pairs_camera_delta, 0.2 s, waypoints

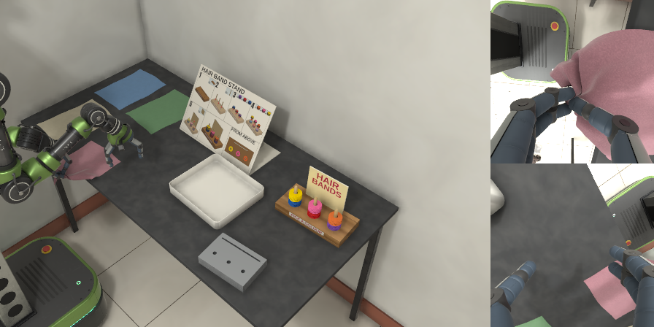R -450 -19 1927, 1 73 69, -95 22 -22, 95, tips 0 -57 146, 12 56 147, -12 55 146. L -723 40 2024, 0 73 69, 69 -50 53, 0, tips 0 4 140, 12 -5 143, -12 -7 144. Base. Camera 2214, 0 -73 -69

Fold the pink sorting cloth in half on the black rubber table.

R: position x=-18 y=-9 z=+24 rotation rx=+0.2 ry=-3.1 rz=-2.9 grip=-9 thumb thumb_x=+0 thumb_y=+6 thumb_z=+0 index index_x=+0 index_y=-5 index_z=+0 middle middle_x=+0 middle_y=-6 middle_z=+0 | L: position x=+0 y=+0 z=+0 thumb thumb_x=+0 thumb_y=-24 thumb_z=-16 index index_x=+0 index_y=+20 index_z=-11 middle middle_x=+0 middle_y=+22 middle_z=-12 | base forward=+0 left=+0 turn_left=+0.0
